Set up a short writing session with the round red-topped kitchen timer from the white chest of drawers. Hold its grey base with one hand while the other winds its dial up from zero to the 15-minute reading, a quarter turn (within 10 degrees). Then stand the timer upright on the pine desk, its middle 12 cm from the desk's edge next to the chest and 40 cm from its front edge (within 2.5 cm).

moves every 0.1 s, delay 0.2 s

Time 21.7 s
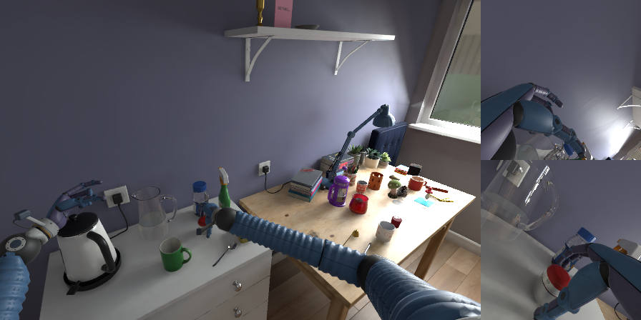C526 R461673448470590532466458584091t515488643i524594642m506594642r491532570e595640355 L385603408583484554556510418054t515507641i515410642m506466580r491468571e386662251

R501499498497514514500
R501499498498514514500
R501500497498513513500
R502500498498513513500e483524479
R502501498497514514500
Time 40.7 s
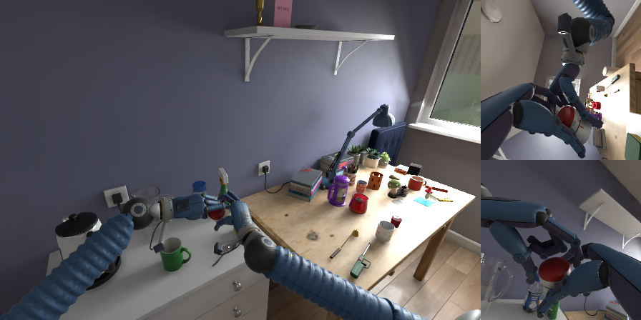C526 R482624406441550564511427567069t514494642i523577643m506577641r491536557e621655318 L480619401551557564418555517054t515507641i515410642m507466580r492468570e373635274

hold
Rt502516504m500491497
hold
Li500504500
Li500505500
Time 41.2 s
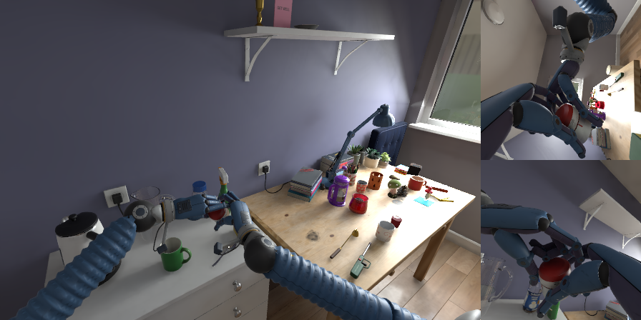C526 R482624406441550564511427567069t514494642i523577643m506577641r491536557e621655318 L480620403552555566419556518054t515507641i515410642m507466580r492468570e375638274

Li500505500
Li500505500
Li500505500
Li500505500
Li500505500
Rt500514502 Lt500494502
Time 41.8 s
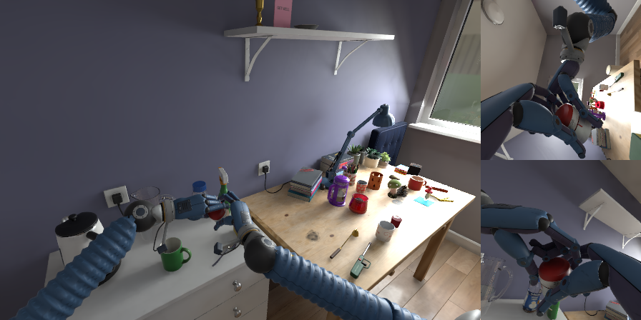C526 R482624406441550564511427567068t515495643i523577643m506577641r491536557e621655318 L480620403552555565419556518050t515508641i515419642m507466580r492468570e375637274

Lt500489503i500509499m500500496r500500497
Lt500484504i501514498r500500496
L500497499500502501500i501514497m500500496
L500496499499506503500i501515497m500500496r500499496
L500496500498510506500t500489502m500500496
L500496500497513508500m500500496r500499497
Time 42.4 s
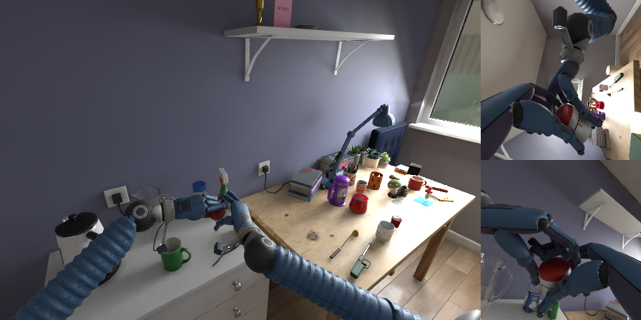C526 R482624406441550564511426567069t515494642i523577643m506577641r491536557e621655318 L480620403553556564419555519045t515503643i515420642m507466575r492468566e375636276

L500497500496515510500m500500496r500499497
L500496501496516511500e505468528
L501496501496515511500m500499497r499499497e506466529
L500496500495515511500
L500496499496513511500m500499498r500499497
